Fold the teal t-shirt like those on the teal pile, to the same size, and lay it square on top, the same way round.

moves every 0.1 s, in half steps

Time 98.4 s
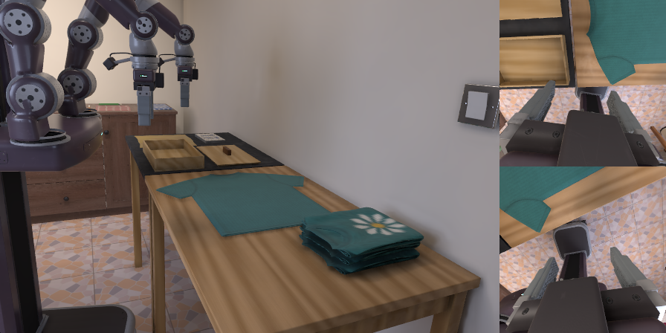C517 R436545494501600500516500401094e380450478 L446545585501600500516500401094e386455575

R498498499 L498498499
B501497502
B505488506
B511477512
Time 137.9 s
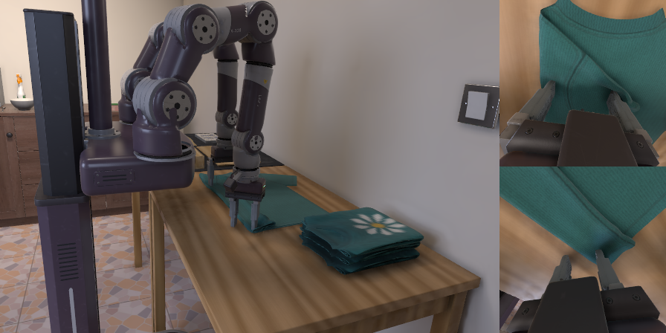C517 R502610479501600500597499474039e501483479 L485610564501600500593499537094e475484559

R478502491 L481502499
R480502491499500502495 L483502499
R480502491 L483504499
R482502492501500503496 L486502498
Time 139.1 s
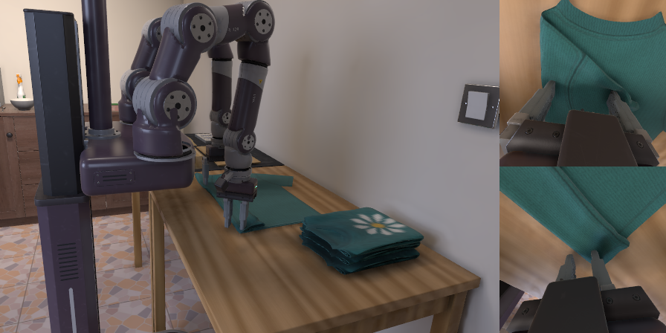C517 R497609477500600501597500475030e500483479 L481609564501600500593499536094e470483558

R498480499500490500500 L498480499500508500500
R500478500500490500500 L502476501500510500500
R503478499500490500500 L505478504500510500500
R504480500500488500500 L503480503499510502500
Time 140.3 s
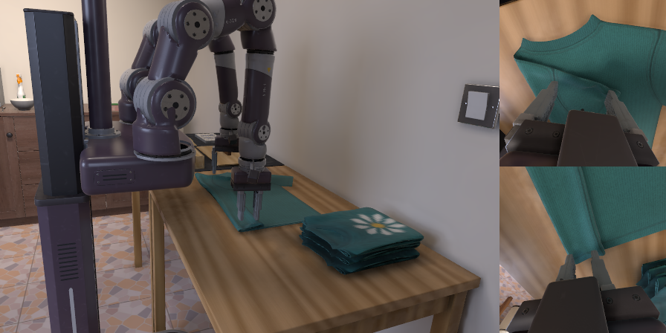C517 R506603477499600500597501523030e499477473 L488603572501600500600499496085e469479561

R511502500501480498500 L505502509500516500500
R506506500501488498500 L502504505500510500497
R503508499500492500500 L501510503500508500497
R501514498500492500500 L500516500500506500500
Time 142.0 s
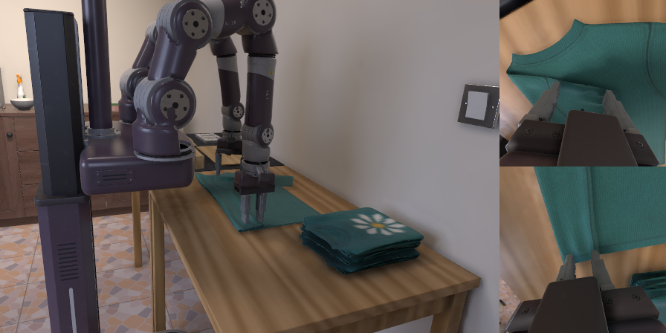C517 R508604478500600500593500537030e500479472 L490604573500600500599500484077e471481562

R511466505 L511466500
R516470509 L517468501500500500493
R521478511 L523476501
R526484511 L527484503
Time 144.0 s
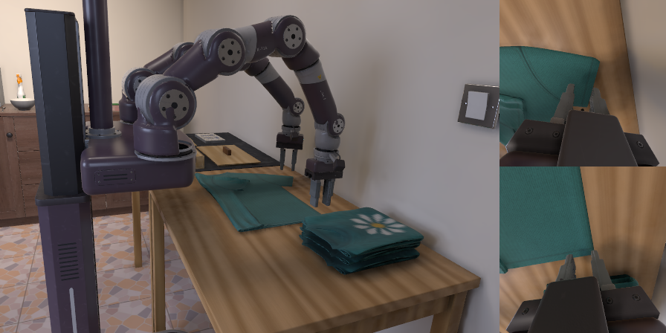C517 R557600501500600500593500537030e518490479 L542600583500600500599500484030e490501561

hold
hold
hold
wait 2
L500496500
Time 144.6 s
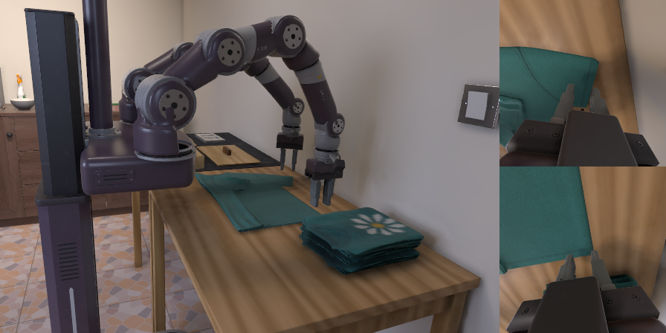C517 R557600501500600500593500537030e518490479 L542600583501600500599500484030e490502561

hold
hold
hold
R500504500 L498504499
R500512500 L498512499
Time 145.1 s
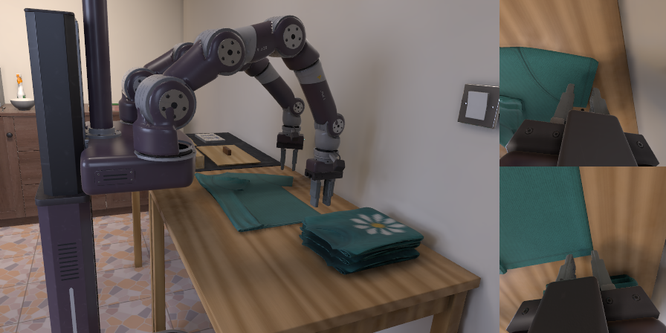C517 R557600501500600500593500537030e518490479 L542600583501600500599499484030e490502561

R500516500 L501518498
R498520499 L501518498
R498520499 L501520498500498500500
R498522499 L498522499
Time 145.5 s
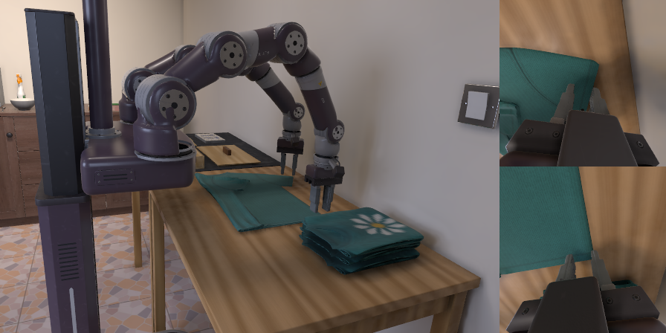C517 R557605501500600500593500537030e519493479 L543605583500600500599500484030e491506562

R500522500 L498520499
R500520500 L499520497
R498516499500498500500 L501518498
R498512499 L500514500
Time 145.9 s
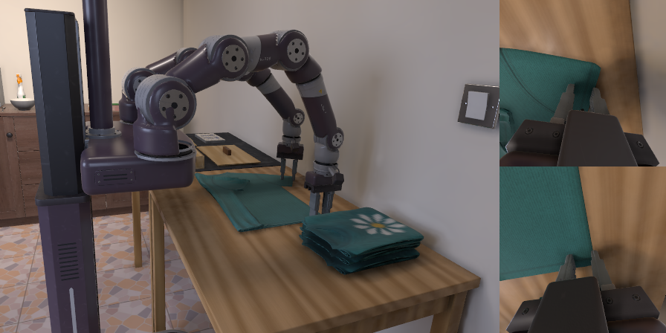C517 R557609501500600500593500537030e520497480 L543609583500600500599500485030e492510562

R498508499 L498506499
hold
hold
hold
hold
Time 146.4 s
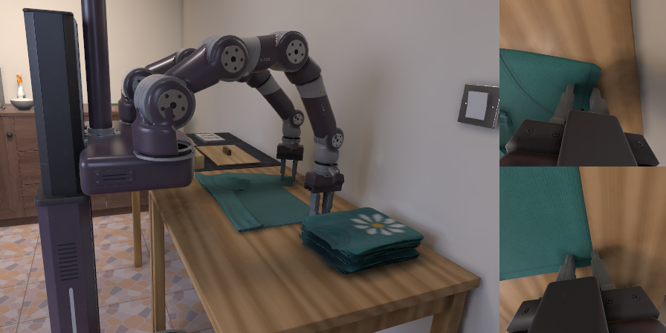C517 R557610501500600500592500538030e521498480 L543610583501600500599499485030e492510562

R497506497502500501493 L496504498500500500493
R497506497502500501490 L496504500500500500490
R494506498 L494504500
R494506498500500500494 L492504499499500502495
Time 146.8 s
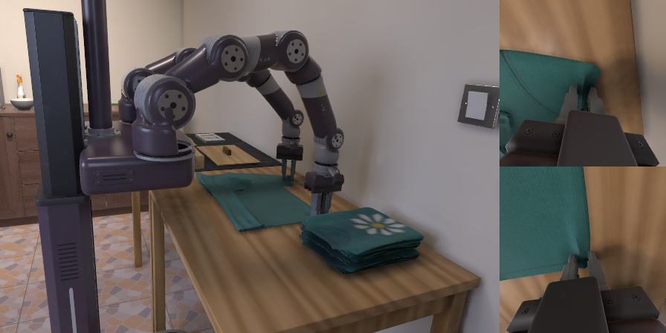C517 R557610501499600500593500538015e521497480 L543610583501600500599499485016e492510562

R493506497 L492504499
R494506498500500500497 L492504499499500502496
R493506497 L491504501
R493506497500500500496 L491504501500500500497
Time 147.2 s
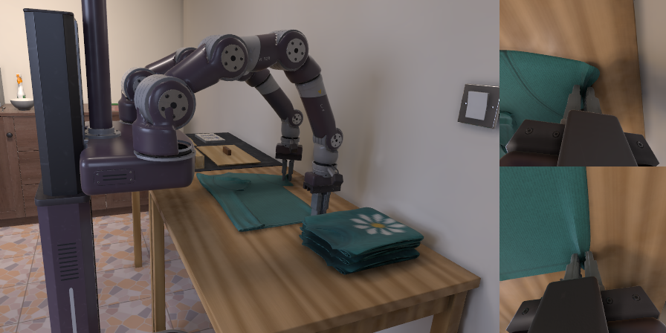C517 R556610501500600500593500538007e520497480 L542610584501600500599499485008e492509562

R493506497
R493506497500500500497 L492504499499500502497
L491504501
R493506497 L491504501
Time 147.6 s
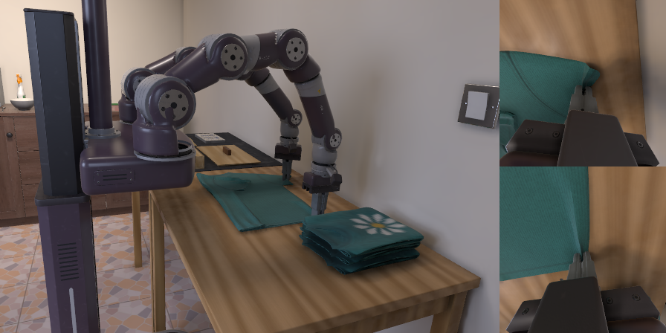C517 R556610500500600500592500538004e520496480 L541610584501600500599499485004e492509563

R491506496 L491504501
R491506496 L492504499
L492504499500500500490
hold
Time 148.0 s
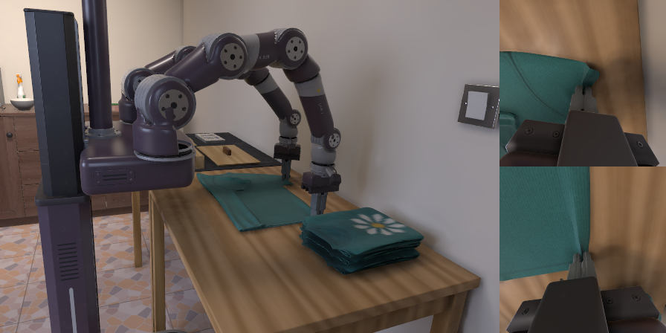C517 R555610500500600500592500538004e520496480 L541610584501600500599499484004e491508563

hold
hold
R493500497500500500500 L494490500499498502500
R493494497501500498500 L492476499500496500500
R494488498502500496500 L491464496501494498500
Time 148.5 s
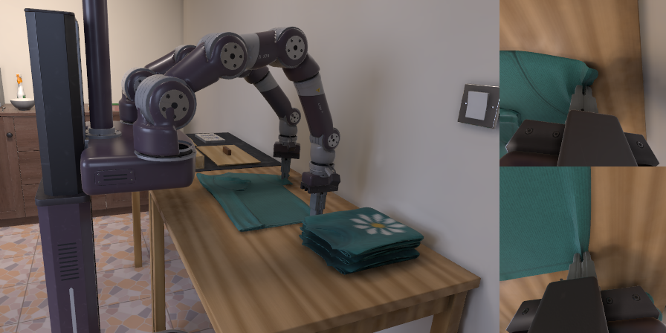C517 R555609500501600500592499538004e519495480 L540608584501600500599499486004e490505562

R494482498504500495500 L487458495502494496500
R493482495504500495500 L485458494502494494500
R493482495503500493500 L482460492502492494500
R493482497504500491500 L480458491502488494500
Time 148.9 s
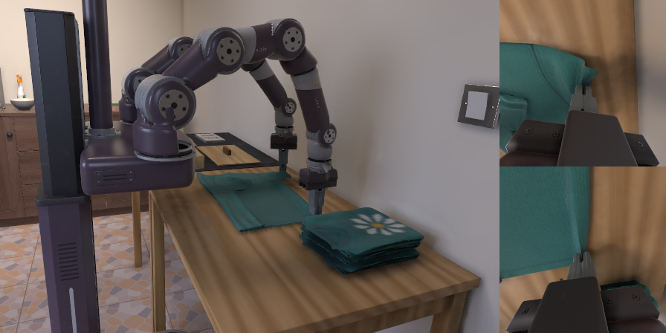C517 R554606499505600503592494538004e517490478 L537599583505600502599495491004e486495561

R489482495507500490500 L474458489503486493500
R485484494507500488500 L469458487503482488500
R483484493509500484500 L459460483504478486500
R482486492510500482500 L453466482502476486500
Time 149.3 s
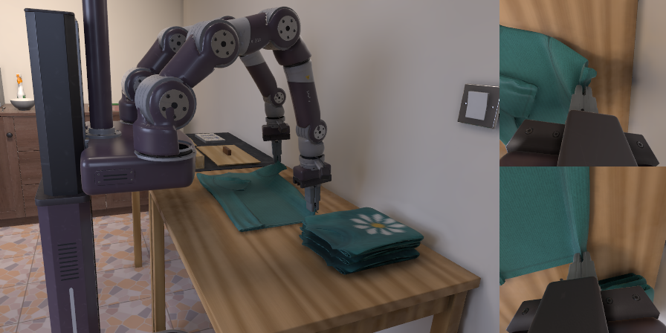C517 R551603499513599508591485538004e513485477 L532592580512599505599487502004e479482557

R480488491510500482500 L452474480503476484500
R478492491510500481500 L450484479503476484500
R478496491512500481500 L448492478501476483500
R478498491512500481500 L448494480500476480500
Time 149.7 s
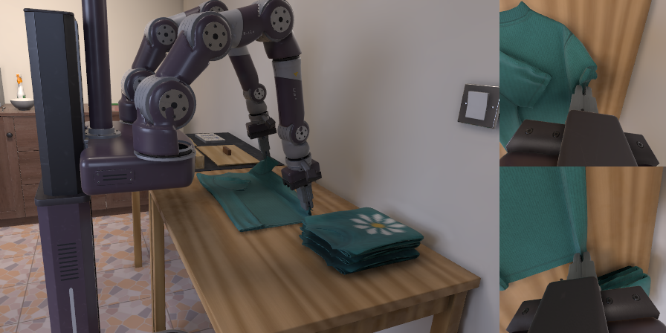C517 R547601497529594517588467535004e510481475 L520587575525596511594473522004e470473553

R478498491512500481500e496500498 L448496480501476481500e458484482
R480498491510500482500e504502502 L448502480501478483500e459494483
R482502492509500484500e505504504 L452508480498482484500e471500488
R483506493509500484500 L454516481498482484500
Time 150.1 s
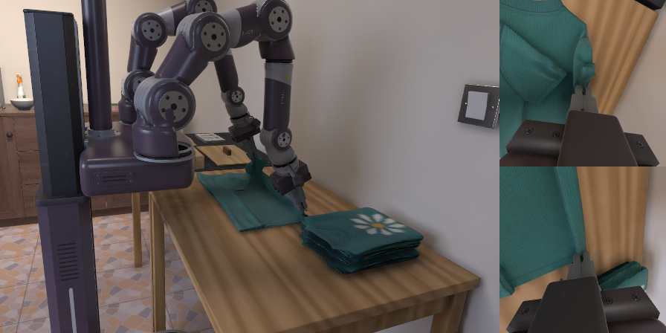C517 R542601495541588524582453532004e509482475 L509587571537592516584460536004e461471550

R485508494509500484490 L454522481498482484500
R485508494508500486500 L455524483498484484500
R485508494507500488500 L459524483500488485500
R485508494507500488500 L463524484499488487500
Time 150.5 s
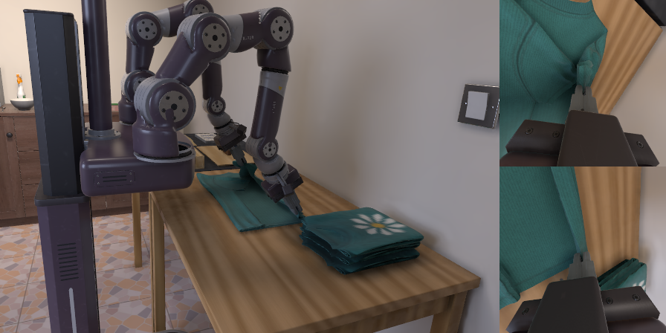C517 R540603494549582529578444529004e511487476 L500592567544588519575452546004e460475549

R487508495507500490500 L465524485498490488500
R489506495506500492500 L469522487499492491500
R491504496506500492500 L471522488499492491500
R491504496505500493500 L474520489499494491500
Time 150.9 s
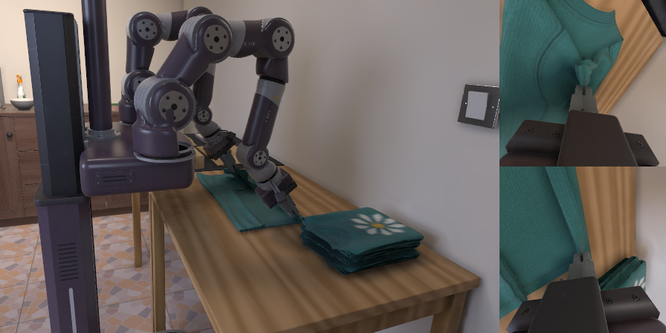C517 R537605493555577533573437526004e512492477 L492598564550583522566446552004e461481550

R493506497505500493500 L480516491499494493500
L487510495
hold
hold
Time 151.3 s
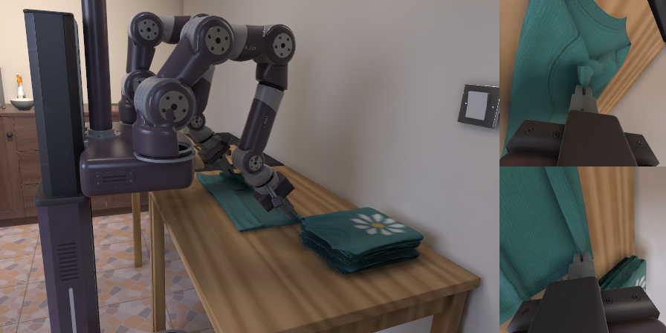C517 R536605492557575535571434525004e512495477 L490601563552582523563444554004e462484551

hold
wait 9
R498500499 L498506499
R498502499 L496512498
R498504499 L496512498
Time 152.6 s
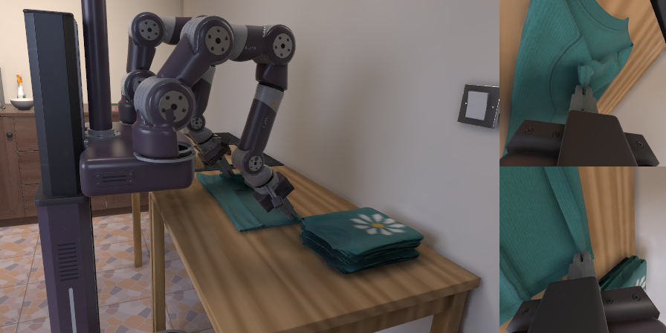C517 R536606492557575535571434525004e512495477 L489602563552582523563444554004e463486551

R498502499500500500509 L496508498
R496500498 L496504498
R496498498500500500510 L496500498500500500510
R496498498500500500506 L496498498500500500509
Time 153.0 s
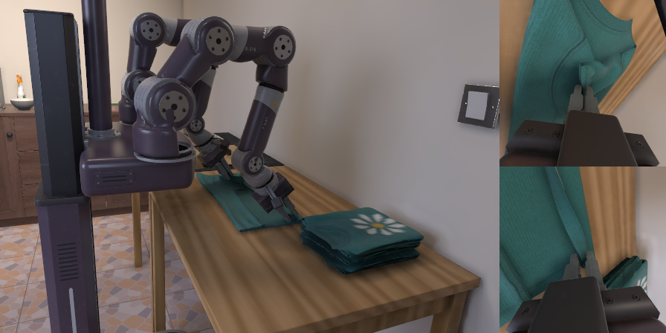C517 R536606492557575535571434525015e513496478 L489604563552582523563444554014e464487552

R496496498500500500493 L496498498501500498503
R494494498500500500504 L494498498
R493494497 L493496497500500500500
R489490495499500502500 L489490495499500502500
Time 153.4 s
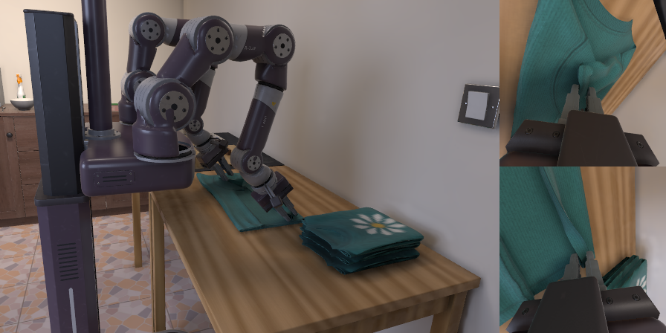C517 R535606492557575535571434525015e512495478 L488603562553582523563444554017e463487552

R485484494498500504500 L487484495500500504500
R482480492497500507500 L483478493500500506500
R483478493494500508500 L483474493497502507500
R487480495493500510500 L487474495496502509500
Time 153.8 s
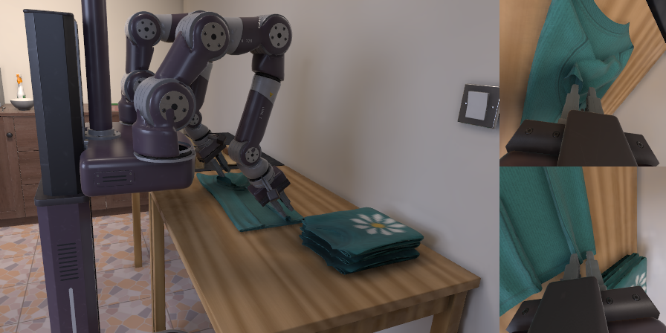C517 R532602491554578533574438526015e509489477 L485600561550584523565447554017e460481550

R493480497493500512500 L494476498497502512500
R500478500491500516500 L506478502497506516500
R504478502490500519496 L514476504495508522495
R508480501486500522500 L523476507494512526500
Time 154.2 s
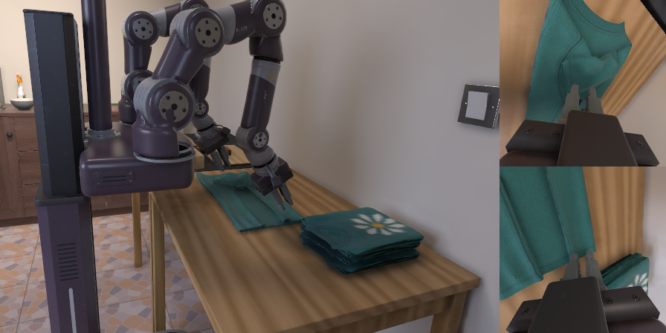C517 R531597491543586527581450530011e505479474 L486594561539590518574458552012e457473548

R512478503485500524500 L528476510494514526497
R511482505485500524500 L530478511494514526500
R511486505486500522500 L528482510494514526500
R512488507486500522496 L528488510494514524500
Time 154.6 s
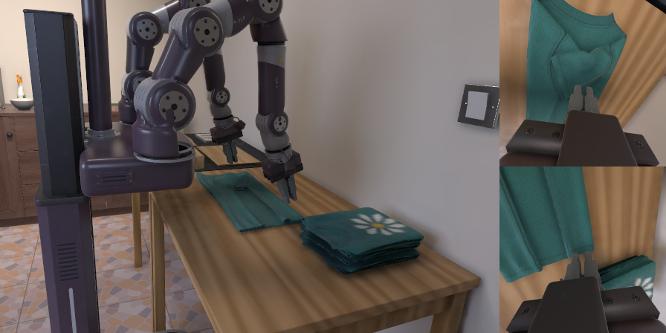C517 R534594491529594518588466534011e503472472 L492590564524596511585474546007e458468549

R514490504486500522500 L531492509493512521500
R514494504486500522500e504500502 L531496509491512520500e550502521
R513500505488500523500 L529500508492512518503
R515502506489500521495 L527504509493510517493
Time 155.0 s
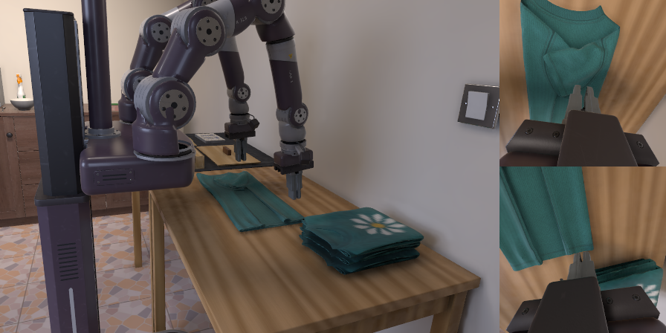C517 R537592493513599508592485537004e505473473 L498588566508600503592491539009e467469552

R515500506488500519500 L527504509494510515500
R515502506489500517500 L527506509495508513500
R517506507490500518500 L527510507495508511500
R514504504495500513500 L521508507496506509500
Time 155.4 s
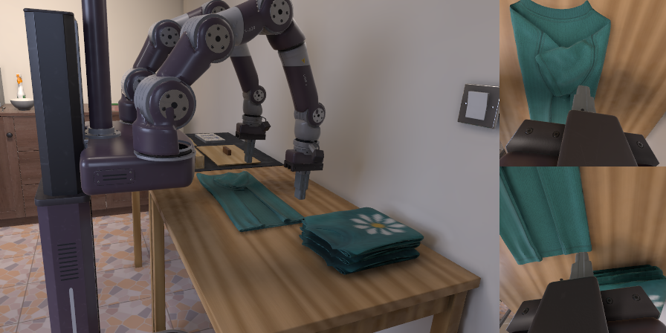C517 R541593495496600498593505538000e510479476 L506591568496600498595505531000e473475555

R506500500498500506500
L500498500
hold
hold
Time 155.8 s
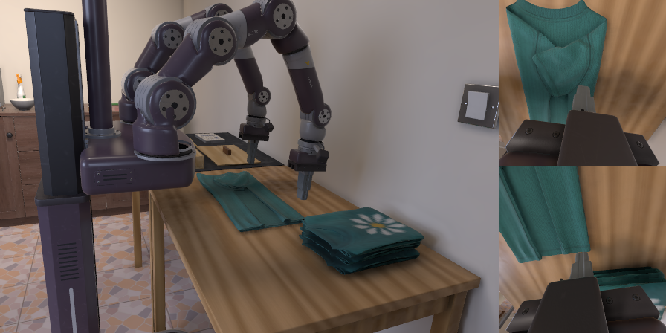C517 R542593495493600497592507538000e511480476 L507591569493600497595507530000e475476555

hold
hold
R498502499
hold
